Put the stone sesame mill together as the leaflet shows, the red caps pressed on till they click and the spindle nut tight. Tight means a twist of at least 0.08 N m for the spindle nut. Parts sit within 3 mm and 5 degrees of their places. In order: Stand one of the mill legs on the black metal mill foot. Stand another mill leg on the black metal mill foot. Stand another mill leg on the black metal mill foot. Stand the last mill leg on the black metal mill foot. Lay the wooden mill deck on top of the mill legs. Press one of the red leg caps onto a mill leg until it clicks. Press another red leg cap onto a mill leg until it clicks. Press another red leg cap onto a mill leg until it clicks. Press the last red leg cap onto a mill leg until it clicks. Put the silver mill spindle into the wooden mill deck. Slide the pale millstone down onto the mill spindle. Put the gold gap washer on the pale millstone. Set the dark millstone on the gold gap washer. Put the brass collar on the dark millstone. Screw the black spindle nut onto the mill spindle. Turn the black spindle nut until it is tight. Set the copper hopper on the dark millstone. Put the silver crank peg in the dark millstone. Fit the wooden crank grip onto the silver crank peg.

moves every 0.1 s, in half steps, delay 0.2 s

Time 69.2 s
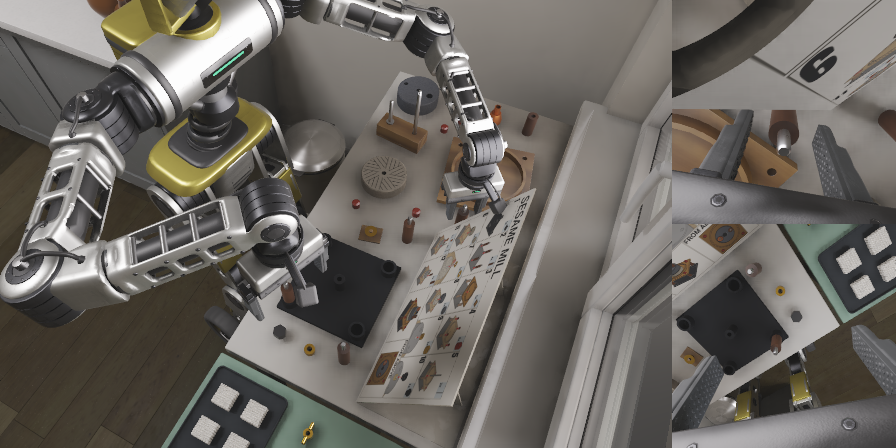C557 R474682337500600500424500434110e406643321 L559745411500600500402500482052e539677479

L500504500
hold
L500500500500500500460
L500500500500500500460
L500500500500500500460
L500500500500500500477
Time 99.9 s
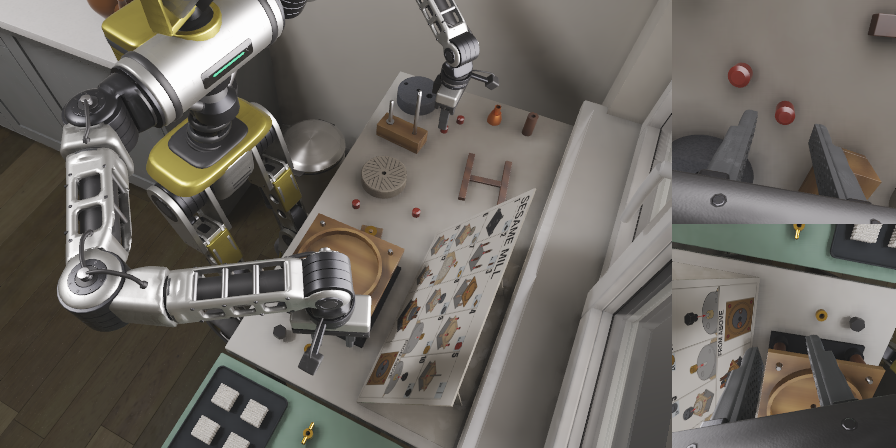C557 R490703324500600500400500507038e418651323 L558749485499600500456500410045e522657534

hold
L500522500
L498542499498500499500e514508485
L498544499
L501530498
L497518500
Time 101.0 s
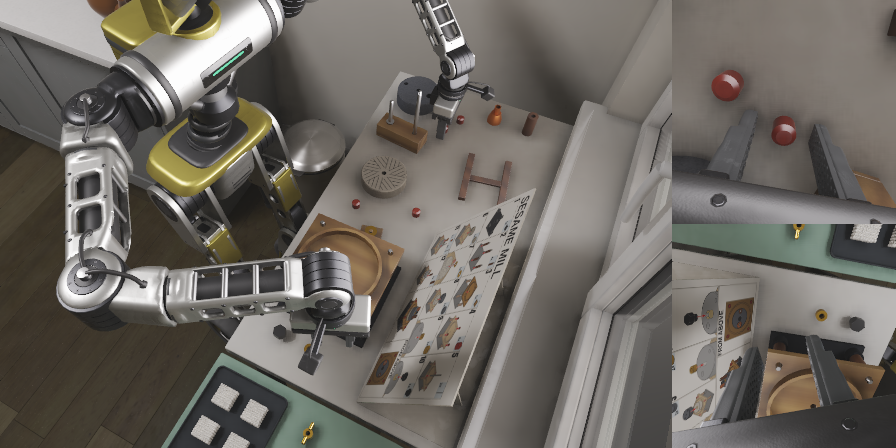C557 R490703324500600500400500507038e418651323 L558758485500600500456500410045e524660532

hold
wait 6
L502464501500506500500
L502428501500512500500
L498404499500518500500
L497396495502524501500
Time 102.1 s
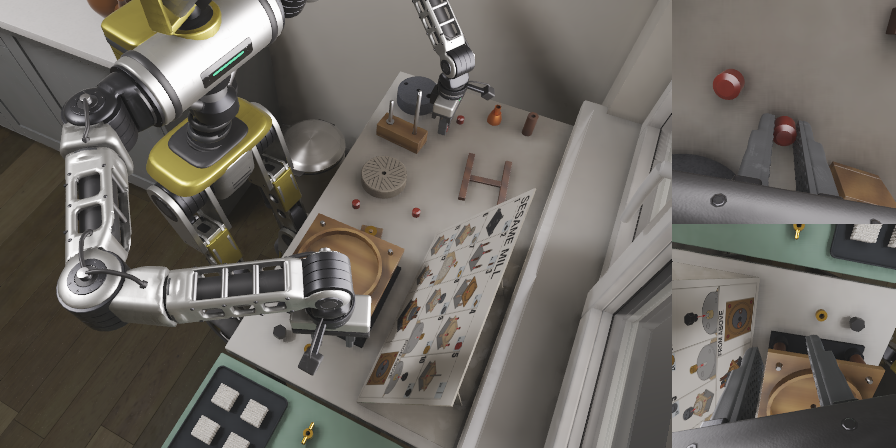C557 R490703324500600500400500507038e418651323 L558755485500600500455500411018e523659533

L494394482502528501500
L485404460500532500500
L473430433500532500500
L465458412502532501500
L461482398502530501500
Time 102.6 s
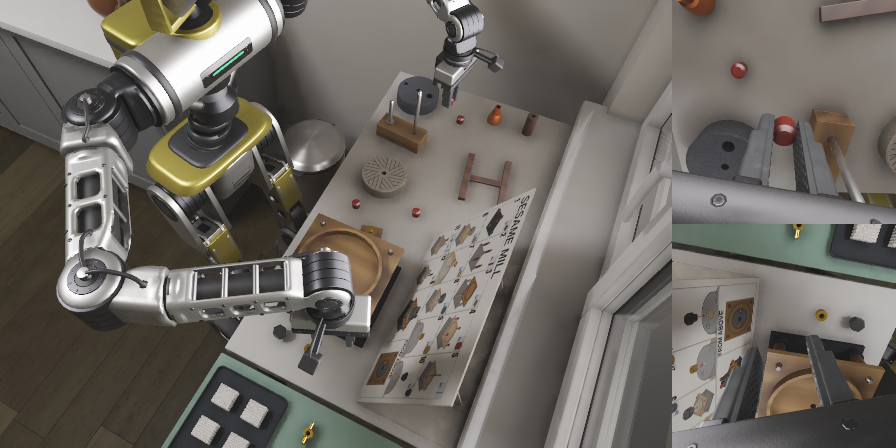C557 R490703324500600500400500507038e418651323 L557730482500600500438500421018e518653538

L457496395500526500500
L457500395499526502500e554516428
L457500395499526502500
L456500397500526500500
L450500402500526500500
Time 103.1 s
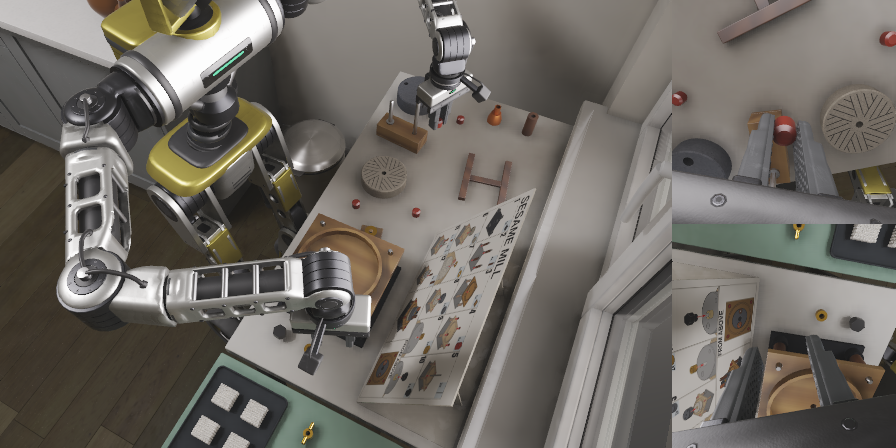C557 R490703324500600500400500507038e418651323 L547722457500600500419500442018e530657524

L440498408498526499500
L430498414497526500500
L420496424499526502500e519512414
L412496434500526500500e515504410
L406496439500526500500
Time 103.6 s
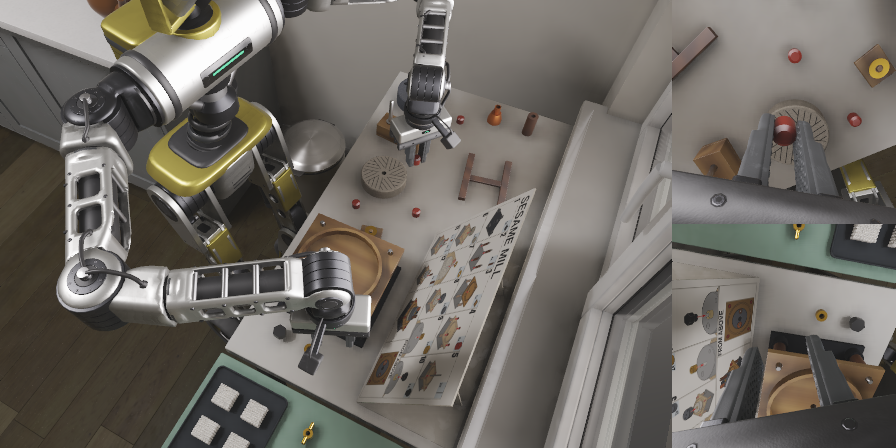C557 R490703324500600500400500507038e418651323 L531722429500600500406500466018e540663500

L402496443499526502500
L402496446499526502500
L404496448500526500500
L402498446500526500500
L407502447500526500500
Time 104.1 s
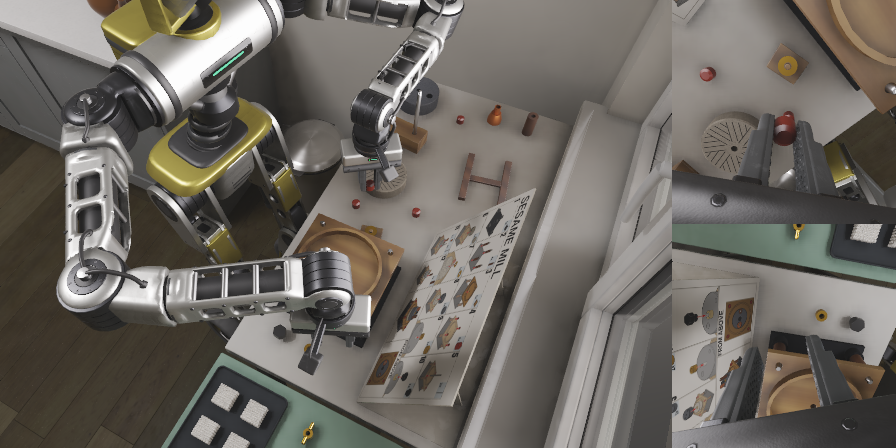C557 R490703324500600500400500507038e418651323 L505721412500600500401500490018e542665474

L426522458499524502500
L451538472499520502500
L476530489
hold
L500500500500500500500
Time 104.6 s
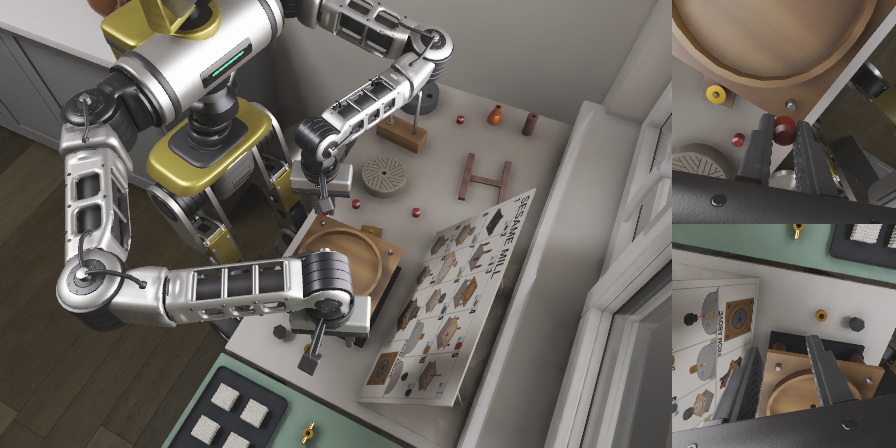C557 R490703324500600500400500507038e418651323 L485724401500600500401500511018e534670452

hold
L500502500
L502508501
L502516501
L501520498
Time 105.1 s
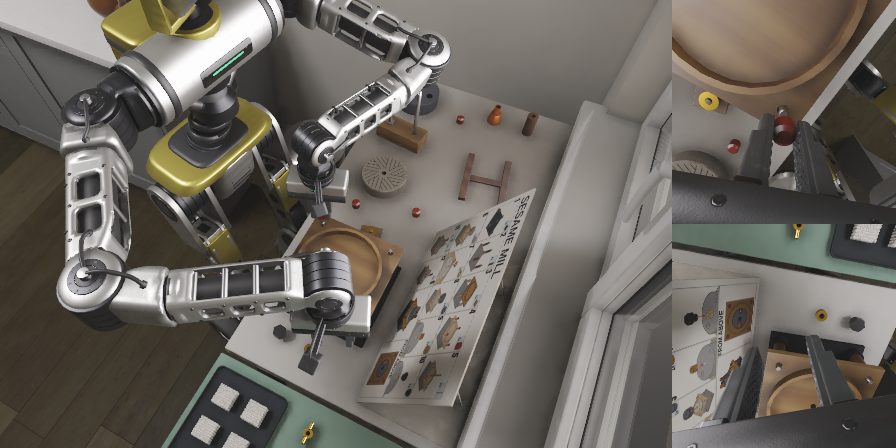C557 R490703324500600500400500507038e418651323 L483726400500600500401500514018e533671451

L500518500e500500500
L500516500
L500516500
L500516500
L500516500
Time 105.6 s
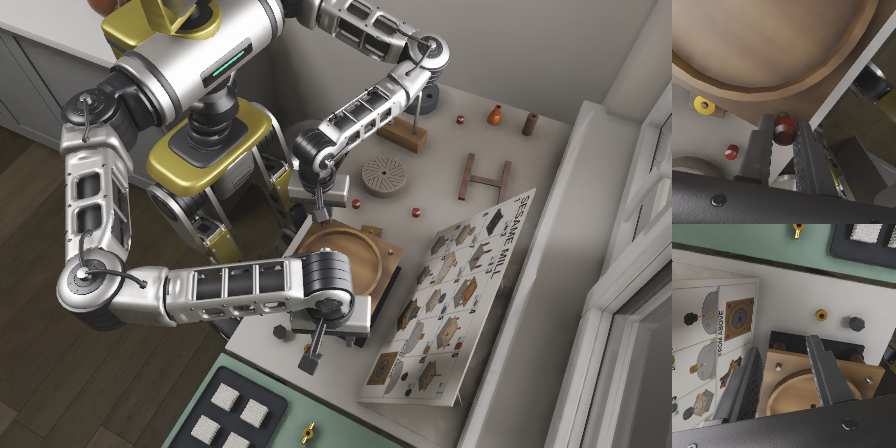C557 R490703324500600500400500507038e418651323 L483731400500600500401500514018e533672451

L500516500
L500514500
L502510501
L502510501
hold
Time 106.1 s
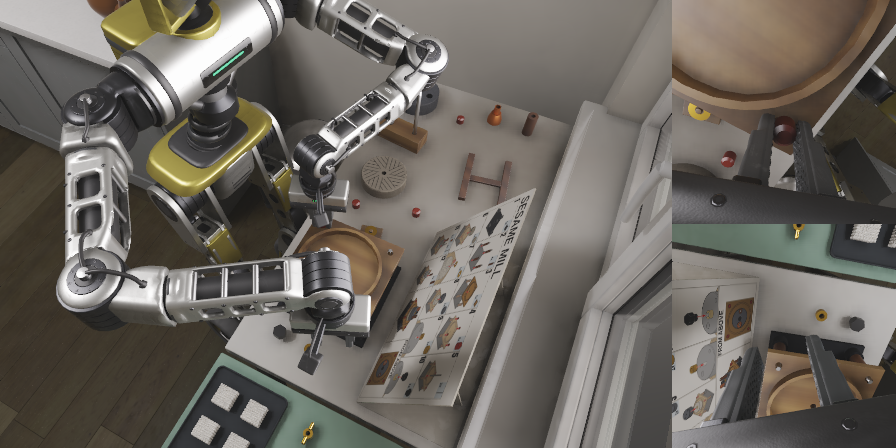C557 R490703324500600500400500507038e418651323 L483734400500600500401500514018e533674452

hold
L502500501
L500494503
L500492500
L500492500
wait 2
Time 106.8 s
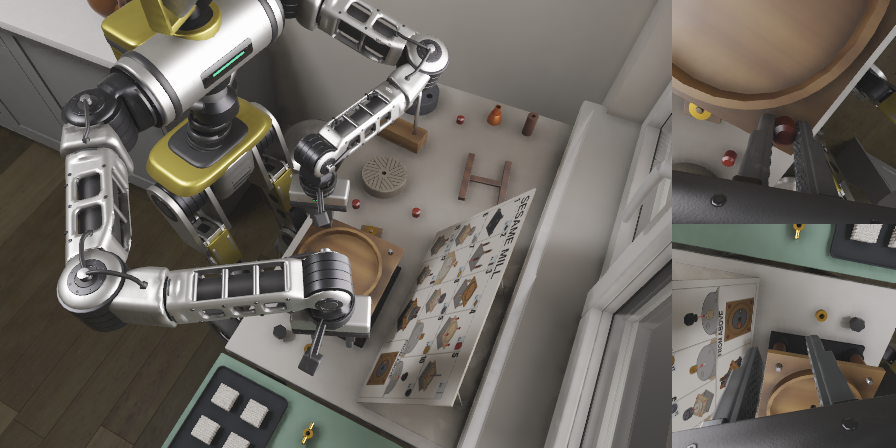C557 R490704324500600500400500507038e418651323 L483734400500600500401500513018e533674452

L500502500
L500506500
hold
L500500500500500500515
hold
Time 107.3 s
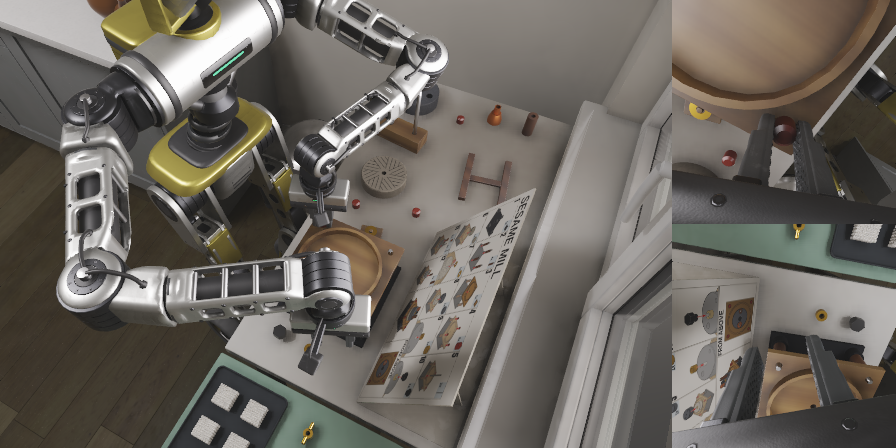C557 R490703324500600500400500507038e418651323 L483734400500600500401500514018e533674452

hold
hold
L500496500
L500474500
L506454502500500500512
L539462515
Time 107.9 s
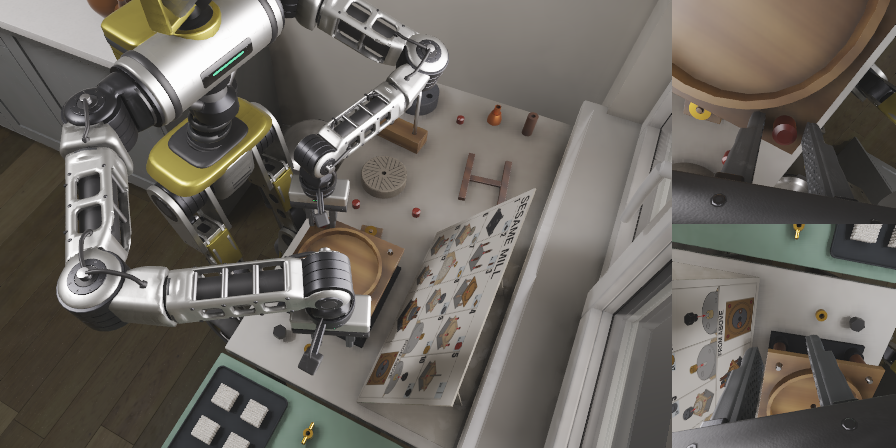C557 R490703324500600500400500507038e418651323 L483734400500600500401500514033e533674452

L571482530
L588494536
L591498536
L594500536
L594500536
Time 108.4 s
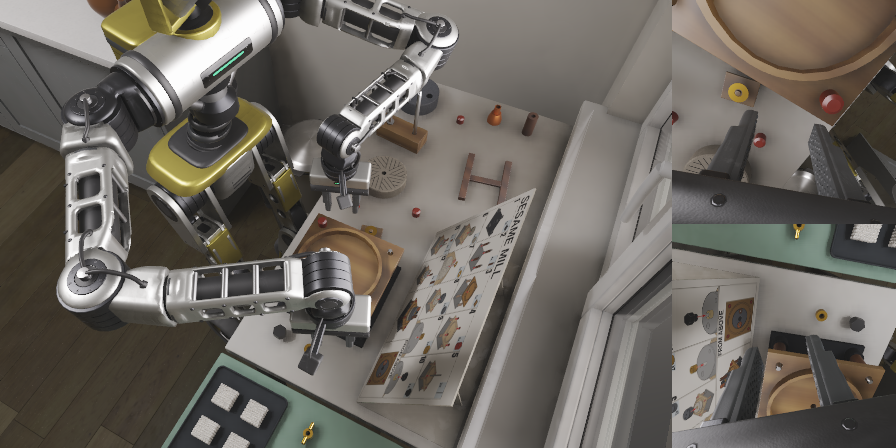C557 R490703324500600500400500507038e418651323 L496726405500600500401500513045e539668463

L593500537
L591504536e505482565
L588520533
L582538531
L561562525
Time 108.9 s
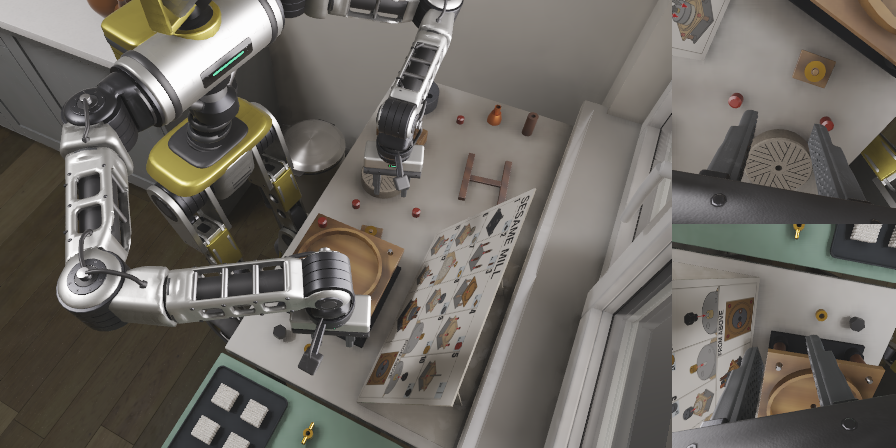C557 R490703324500600500400500507038e418651323 L521727415500600500401500514045e542664483

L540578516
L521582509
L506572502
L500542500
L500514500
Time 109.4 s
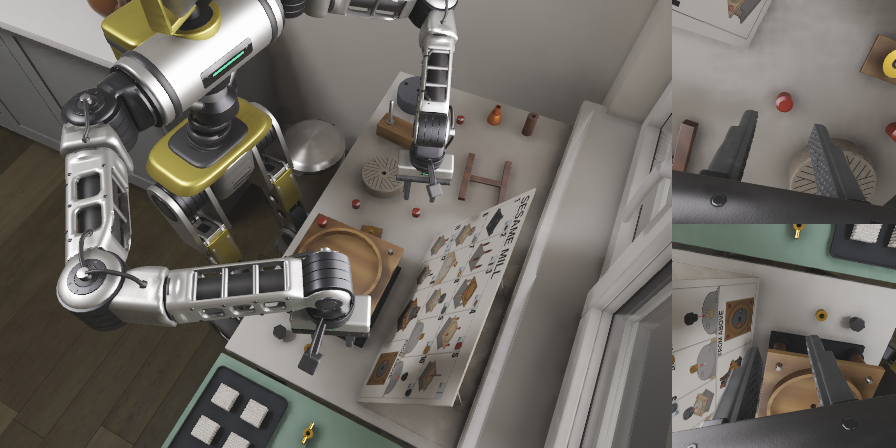C557 R490703324500600500400500507038e418651323 L536743420499600500401499514045e541670490

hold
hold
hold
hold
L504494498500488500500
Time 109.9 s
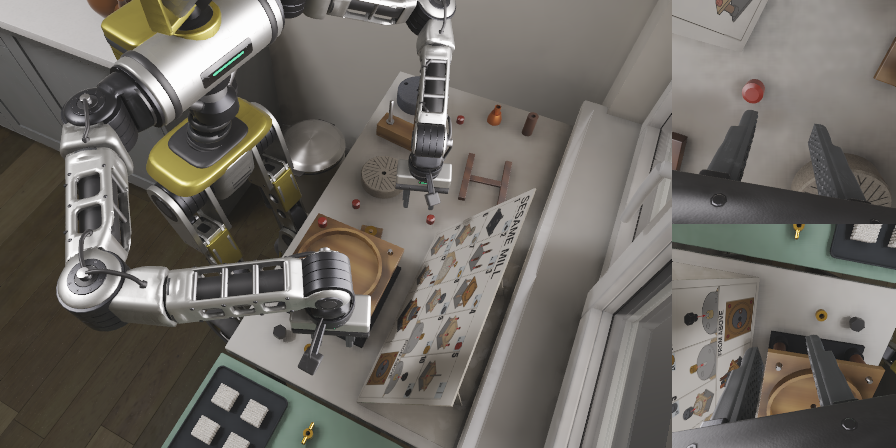C557 R490703324500600500400500507038e418651323 L536749420500600500401500514045e540672489

L509488495500476500500
L516490490500468500500e503492490
L521494486500466500500
L524496483500464500500
L525498484500464500500
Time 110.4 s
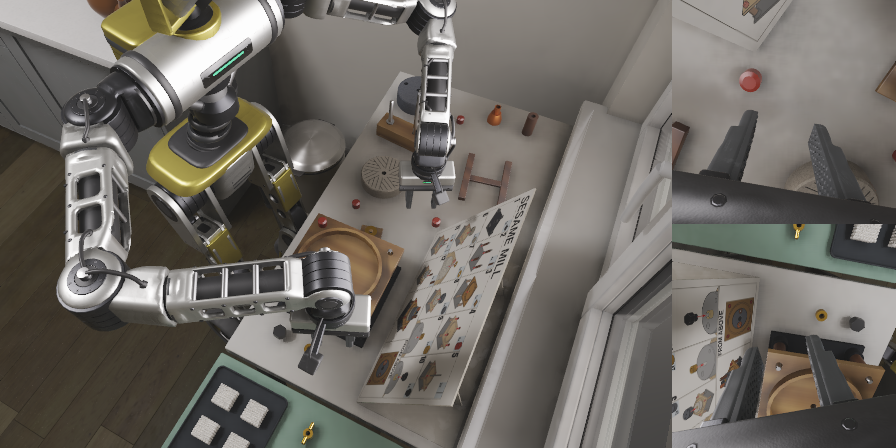C557 R490703324500600500400500507038e418651323 L538747419500600500400500498045e540672488

L525502484500464500500
L522504484500464500500
L517508488500466500500
L511512493500472500500
L505508497500484500500
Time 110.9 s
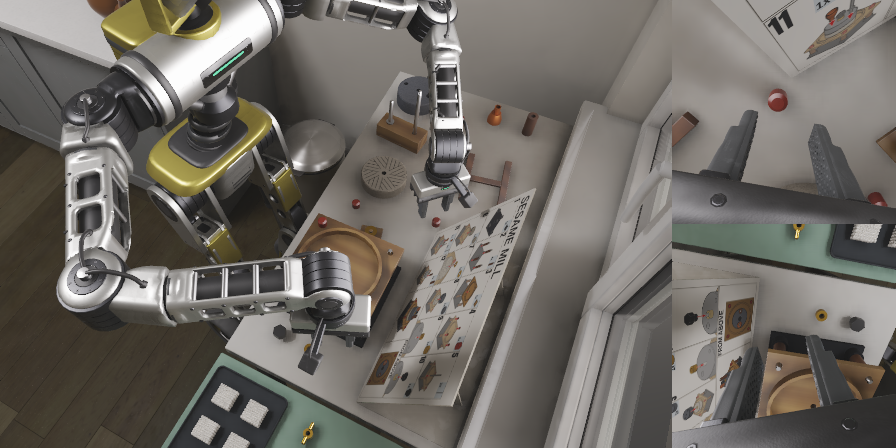C557 R490703324500600500400500507038e418651323 L544747415500600500406500465045e540673484

hold
hold
hold
L503522500
L506544499
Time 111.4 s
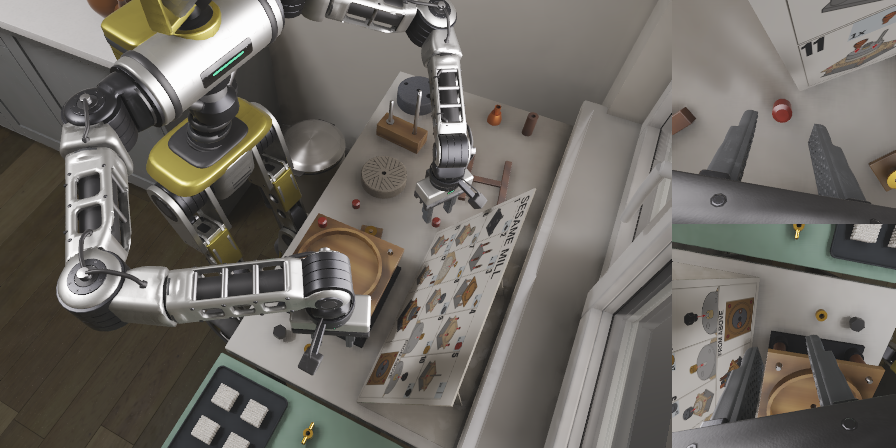C557 R490703324500600500400500507038e418651323 L546749414500600500412500453045e540674483

L503544500
L500532500
L500516500
hold
L500500500
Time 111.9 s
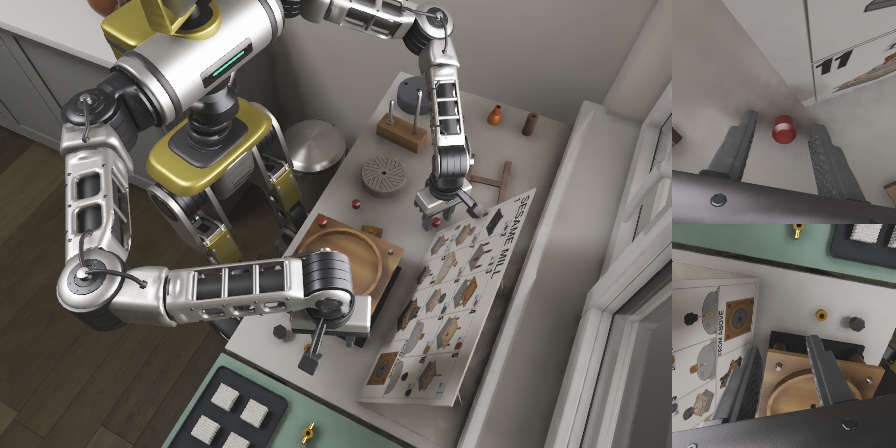C557 R490703324500600500400500507038e418651323 L546758414500600500412500453045e539678481

L500500500500500497460
L500500500501500498460
L500500500500502500467
hold
hold
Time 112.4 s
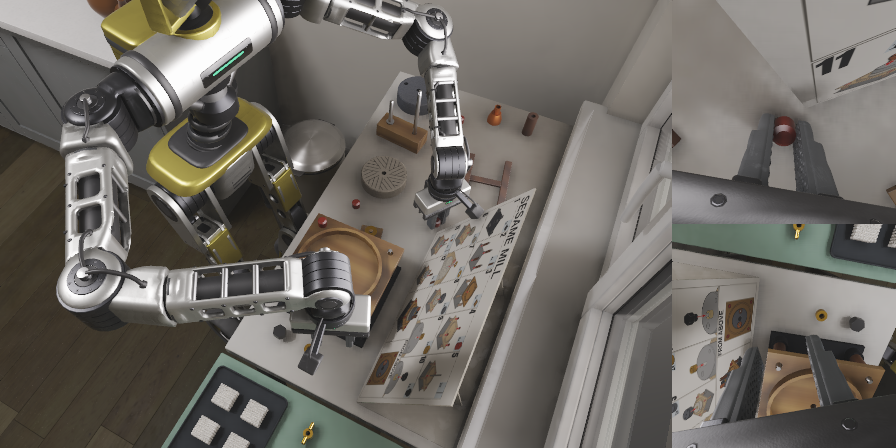C557 R490703324500600500400500507038e418651323 L546758414501600500412501453018e538678481

hold
L497468498500492500500
L492436491500484500500e510470503
L475426470500478500500e510468487
L454432451502472501500
L443434437500468500500
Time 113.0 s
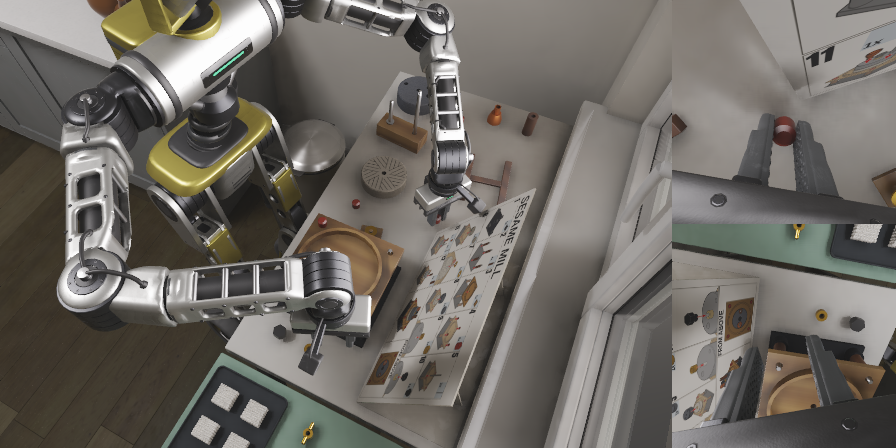C557 R490703324500600500400500507038e418651323 L546751413501600500414500448018e539675482

L441438433500468500500
L439440435499470502500
L439442435499470502500
L439444435500468500500e487480429
L442450434500468500500e483480428
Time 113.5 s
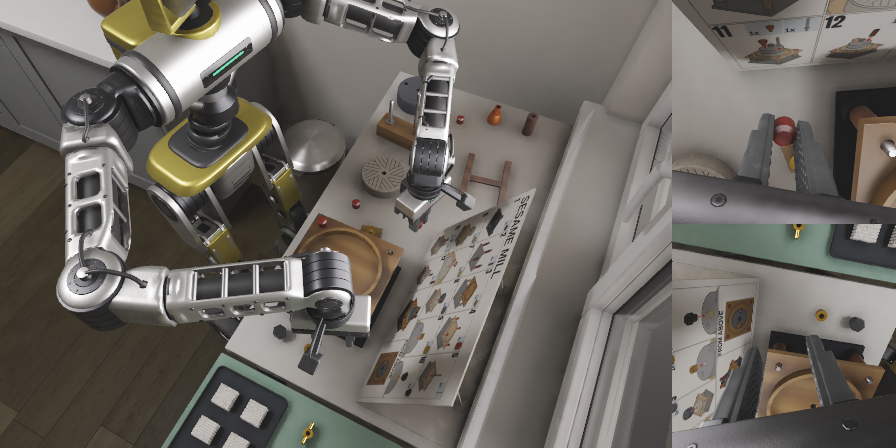C557 R490703324500600500400500507038e418651323 L531733397500600500432500427018e539671468

L455482450500472500500e482494445
L472514471500476500500
L488518486499486502500
R500500500
hold
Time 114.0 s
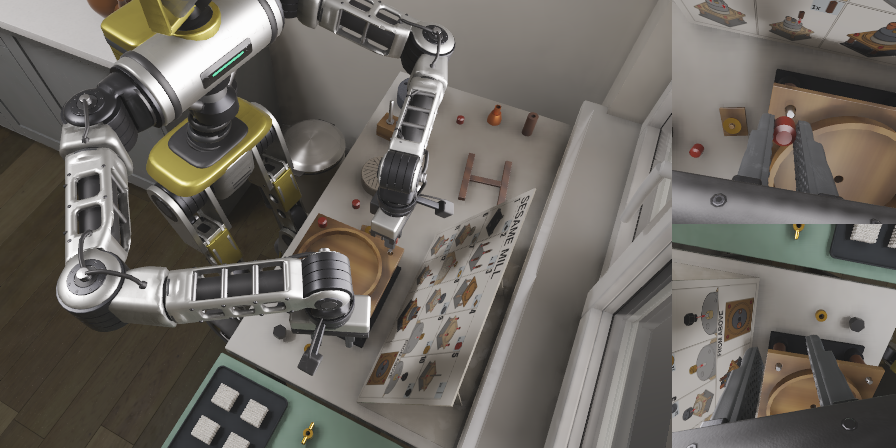C557 R490704324500600500400500507038e418651323 L518726383501600501454501411018e535669453

hold
L499510502
L499518502
L500520500
L498518499
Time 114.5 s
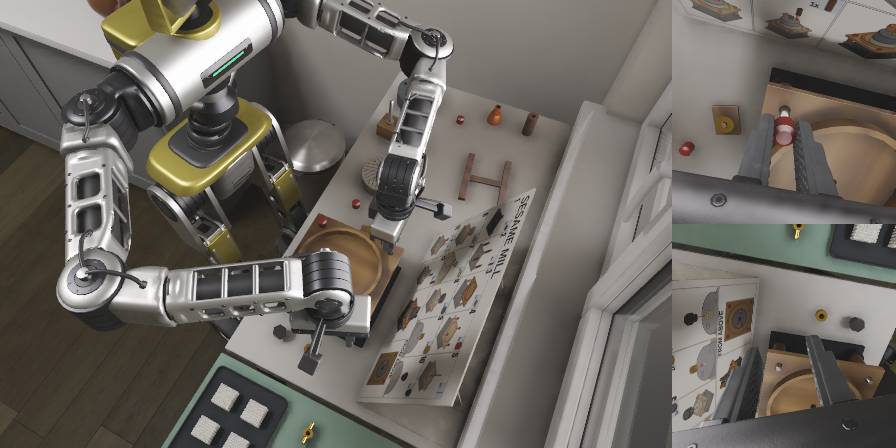C557 R490703324500600500400500507038e418651323 L517727382500600500456500410018e534670452

L498518499
L500516500
L500516500
L500516500
L500516500
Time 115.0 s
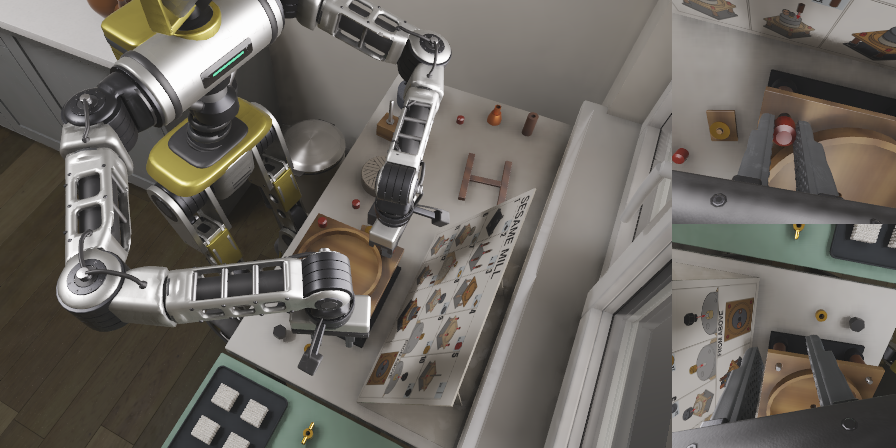C557 R490704324500600500400500507038e418651323 L517732382500600500456500410018e534672452

L500514500
L499512502
L499512502
hold
hold
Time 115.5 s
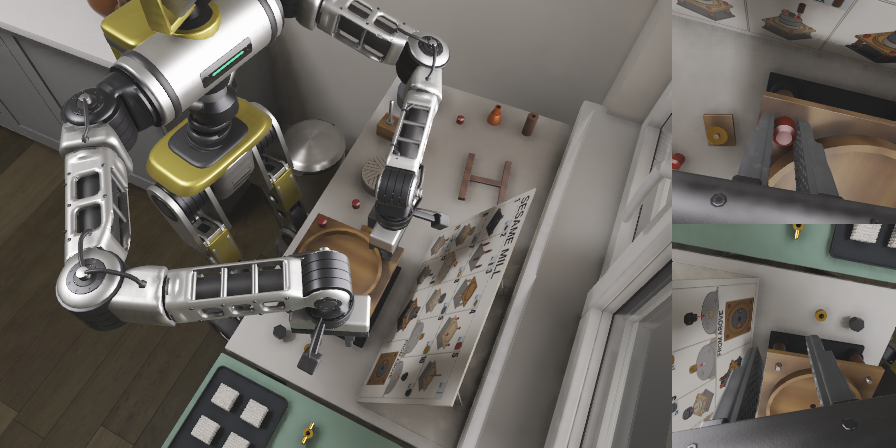C557 R490703324500600500400500507038e418651323 L517734382500600500456500410018e533673452

L499502502
L499494502
hold
L500494500
hold
L500496500
hold
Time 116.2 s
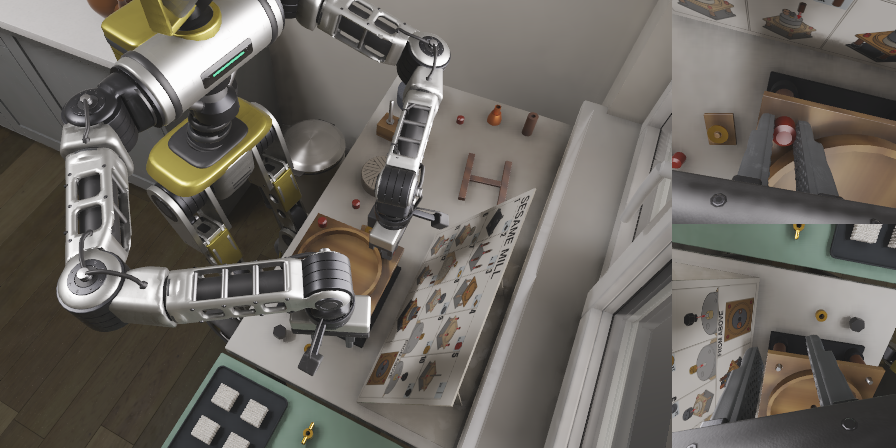C557 R490703324500600500400500507038e418651323 L517734382500600500456500410018e533673452

L500500500
L500504500
L500504500
L500502500500500500515
hold
hold
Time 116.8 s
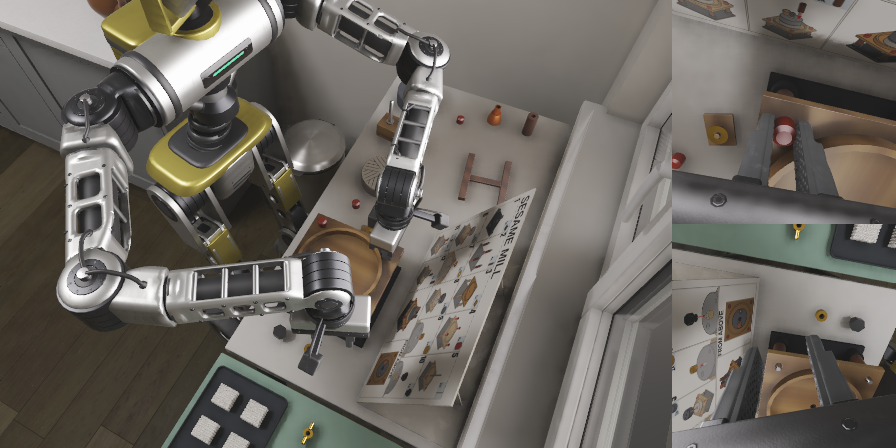C557 R490703324500600500400500507038e418651323 L517734382500600500456500410018e533673452

hold
L500496500
L500472500
R501500506500500500507 L502448504
R503506532500496500500 L517444526500504500500
R506514563500492500500 L535452553500508500500e528470552
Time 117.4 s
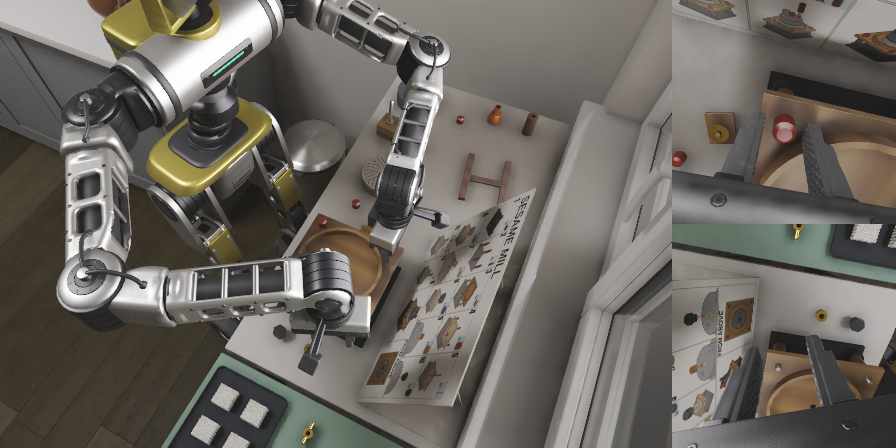C557 R490704324500600500400500507038e418651323 L517732382500600500456500410033e534672452

R509520589499490502500 L547468573500508500500e530474572
R511522600499488502500e527504508 L554484580500508500500
R510524604500486500500e534504512 L556494584502508501500
R510522604501486498500 L559494584502508501500
R510524604502486501500 L557494586501508498500
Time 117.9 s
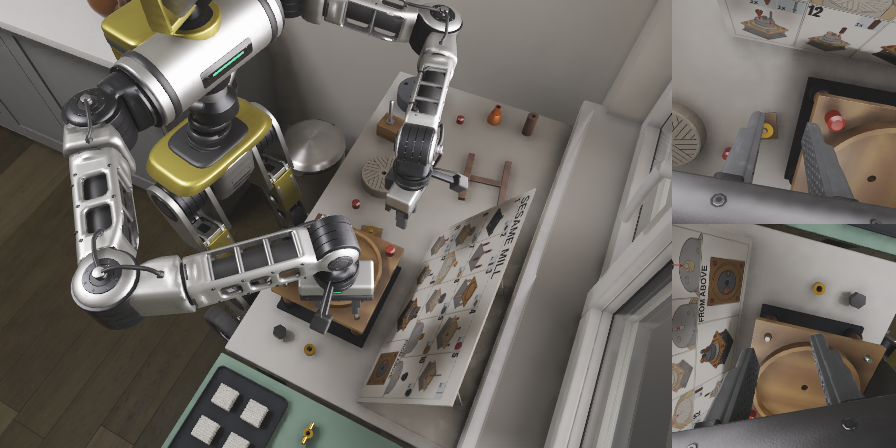C557 R492708342500600499400500500045e423653324 L527721397500600499451500413033e540666468

R510524604502486501500 L557496586501508498500
R510524604500486500500 L557496586500508500500
R510522604500486500500 L556496584502508501500
R509522606500486500500 L556498584502508501500
R510524604501488498500 L555502582500508500500
